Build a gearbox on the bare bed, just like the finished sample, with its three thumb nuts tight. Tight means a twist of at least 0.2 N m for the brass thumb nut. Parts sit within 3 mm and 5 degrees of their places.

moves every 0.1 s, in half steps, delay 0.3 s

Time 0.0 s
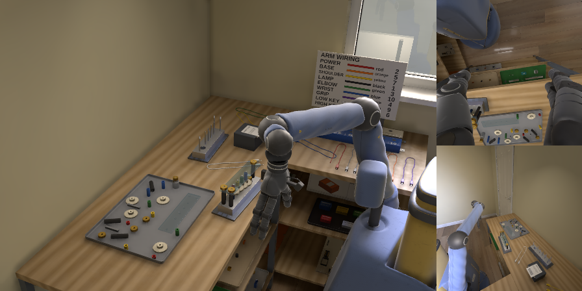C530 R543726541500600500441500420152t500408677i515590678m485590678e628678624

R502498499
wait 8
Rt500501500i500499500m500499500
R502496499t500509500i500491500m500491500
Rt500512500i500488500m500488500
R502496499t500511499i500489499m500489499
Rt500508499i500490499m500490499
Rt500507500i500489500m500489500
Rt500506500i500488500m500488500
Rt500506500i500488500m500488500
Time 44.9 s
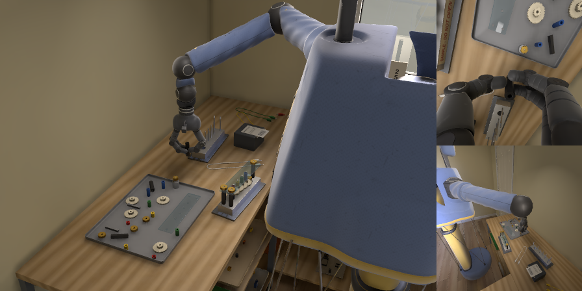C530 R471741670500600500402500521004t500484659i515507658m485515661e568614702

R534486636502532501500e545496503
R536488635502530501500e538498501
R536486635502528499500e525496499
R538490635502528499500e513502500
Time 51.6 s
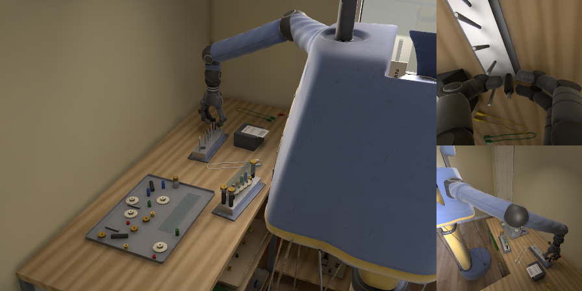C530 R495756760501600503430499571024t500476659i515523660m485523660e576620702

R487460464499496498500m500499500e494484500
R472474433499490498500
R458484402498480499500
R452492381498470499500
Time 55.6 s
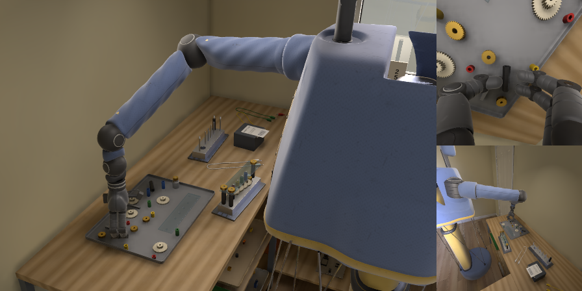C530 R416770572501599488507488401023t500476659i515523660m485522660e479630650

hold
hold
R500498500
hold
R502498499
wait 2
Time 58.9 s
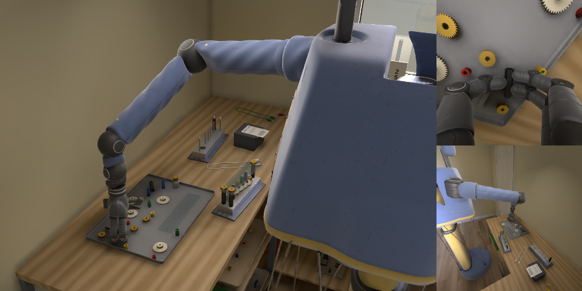C530 R415776572501599488507488401008t500483658i515514660m485514660e479634649

R501452498
R501424498499504502500e508458521
R503412495495512504500t500504498i500497498m500496498e523456537
R502434499483538507500e554488563
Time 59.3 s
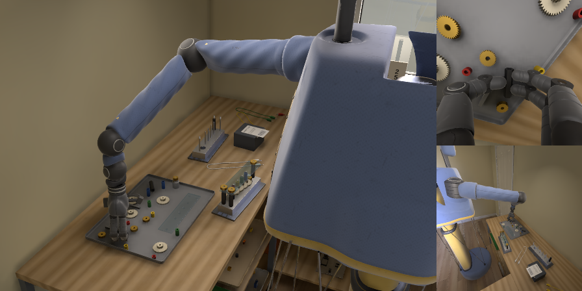C530 R415772572501599488507488401008t500483658i515514660m485513660e479632650

R504468501470560511500
R506490505462572511500t500505498i500496498m500495498
R506492505457574511500
R504492501454572505500t500506497i500495497m500494497e622576574
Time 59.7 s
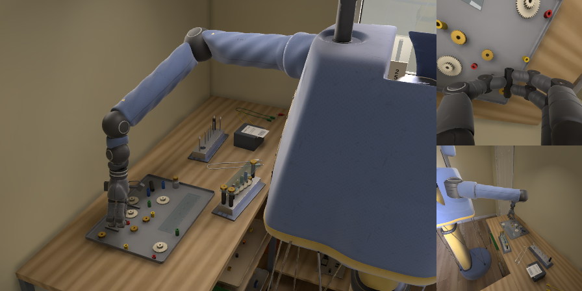C530 R415759572491597479483477404008t500483658i515514660m485513660e490629662

R504494501449568503500e623576564
R504494499446566499500t500507496i500494497
R506496500441564497500
R505496503438560493500e618578532
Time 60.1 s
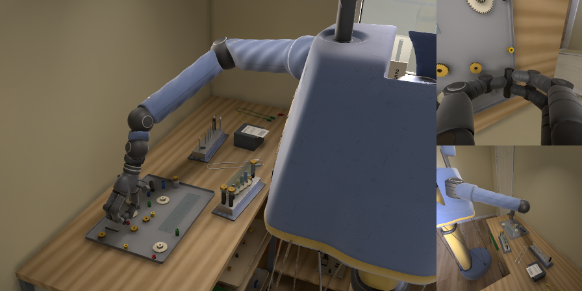C530 R415757572471587459442450436007t500483658i515513660m485513660e513643677

R505498503435556492500
R502496501432552489500
R504496499429548486500
R504496501426542484500e586574493
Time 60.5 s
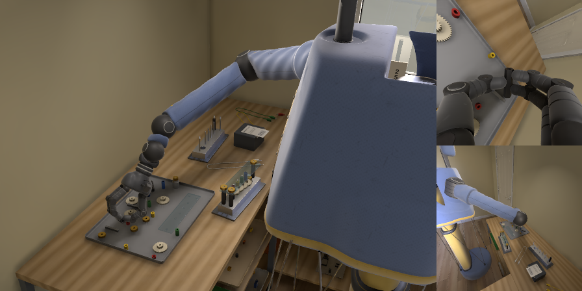C530 R416756572456571444423439483007t500483658i515513660m485513660e531655683

R504498499424538483500
R504498501426532482500
R506498498428526482500
R504498499439518485500e542562473
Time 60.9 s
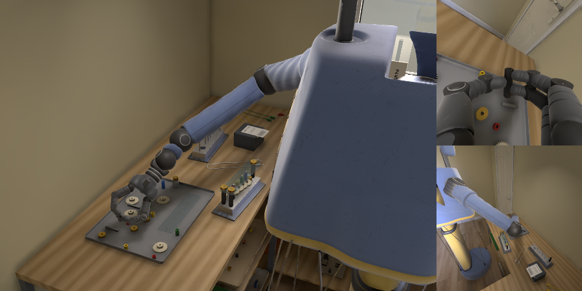C530 R416754572441542431420459543007t500483658i515513660m485513660e553674683

R503500497455512488500
R501502498469508493500
R503512495480504497500
R503536495491502498500
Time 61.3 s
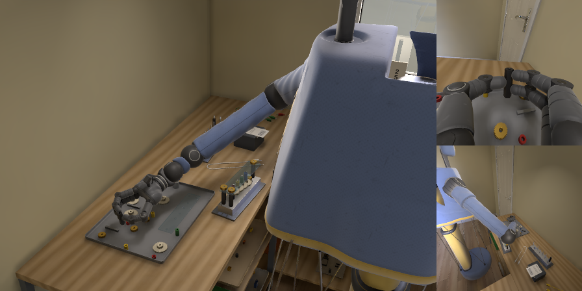C530 R416753572435521427424490564007t500483658i515513660m485513660e561684679

R501556496t500507497m500493496
R501558498
R499544498e491518484
R501524498
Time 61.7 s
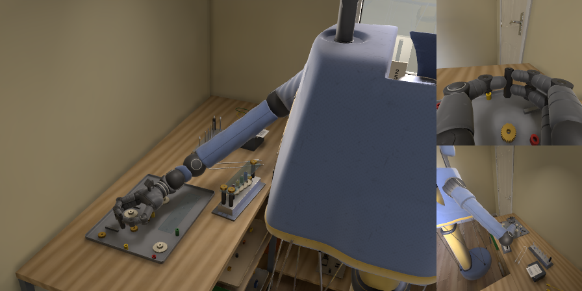C530 R416760571434514426425500566007t500483658i515513660m485513660e563692674

R501510498
hold
hold
hold
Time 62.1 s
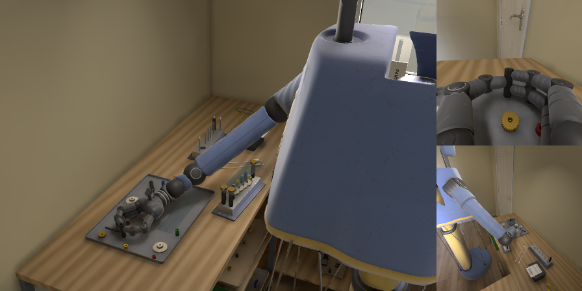C530 R416767571434514426425500567007t500483659i515513660m485513660e561695671

hold
R501502498
R501506498
R501506498
R501504498
R501504498
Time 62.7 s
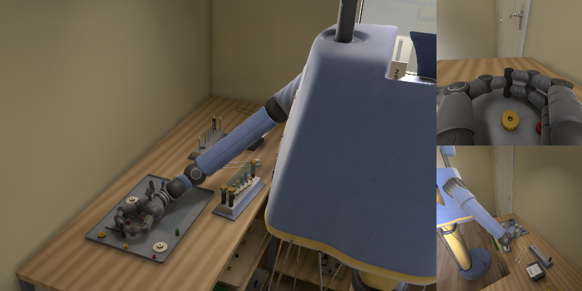C530 R416767571434514426426500567007t500483659i515513660m485513660e561695671

R501498498
hold
hold
hold
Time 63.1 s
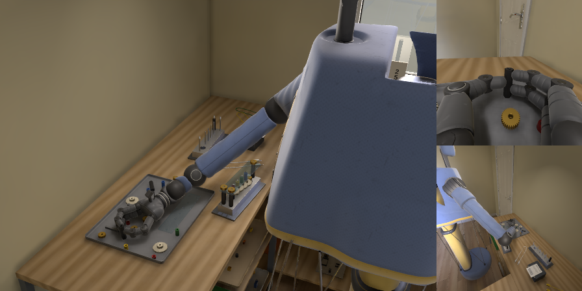C530 R416769571434514426426500567007t500483659i515513660m485513660e561696671

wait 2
Rt500506497i500495498m500494497
Rt500502499i500498499m500497499
Rt500499500i500501500m500501500
Rt500498500i500502500m500502500
Rt500497500i500504500m500504500
Rt500496500i500505500m500505500
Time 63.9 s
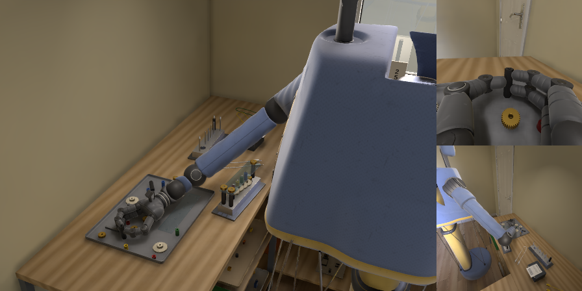C530 R416769571434514426426500567007t500483659i515513660m485513660e561696671

Rt500494500i500507500m500508500
hold
Ri500504500
hold
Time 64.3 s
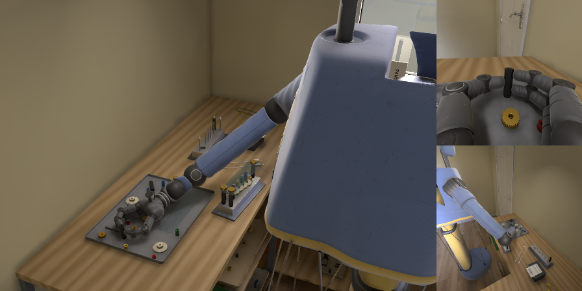C530 R416769571434514426426500567014t500480659i515517660m485516660e561696671

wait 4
R501496498
R501480498
R502460499
R502436499
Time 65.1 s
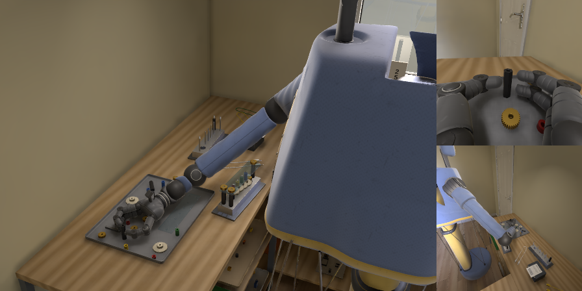C530 R416769571434514426426500567024t500476659i515523660m485523660e561696671

R501422498
R501432498505498503500e504466526
R504458501514496506500e497464524
R504478501531494514500e488460524
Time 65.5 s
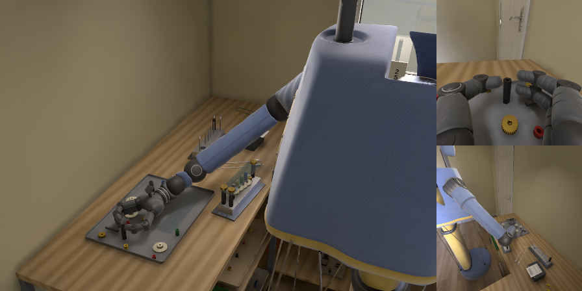C530 R417759571434515427426500567024t500476659i515523660m485523660e564691674

R502488499548490521500e479452527
R502490499560484526500e469442530
R502492499567478528500e462436528
R501492498571474527500e457434525
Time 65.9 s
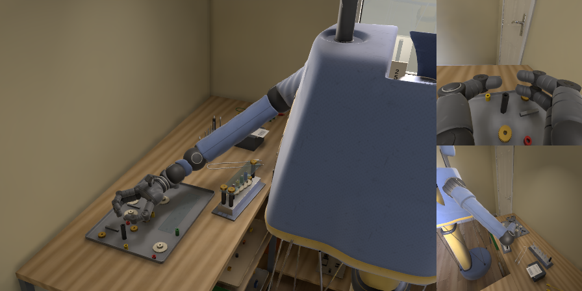C530 R417752572434520427425489565024t500476659i515523660m485523660e563685678

R503492497571470527500e452434521
R502494499570464525500
R502494499569460523500
R499494498567458522500
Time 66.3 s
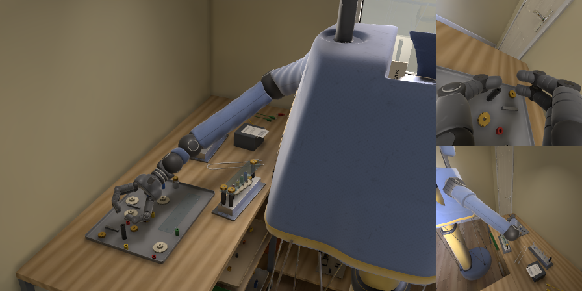C530 R417751572439539432424448539024t500476659i515523660m485523660e556673684

R501496496566454520500
R501496496563450517500e417432493
R501496496562448513500
R500494494560444511500
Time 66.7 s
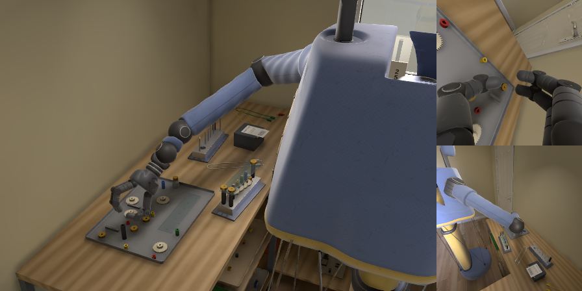C530 R418751573448563442435427480025t500476659i515523660m485523660e541658686

R500496494557440508500
R499496496554438507500e400428465
R500496494553436503500
R500498494550434500500
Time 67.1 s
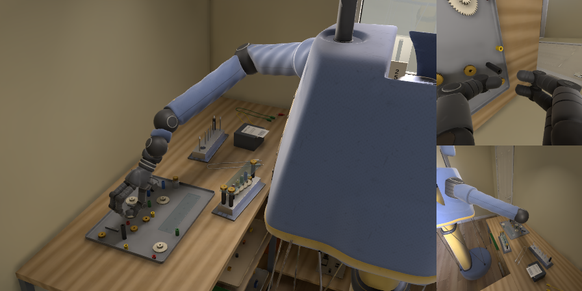C530 R418752573460580455462441429025t500475659i515523660m485523660e523645683

R500498494547434497500
R498498494544432495500e396432431
R500498492541430492500
R498500492538428487500
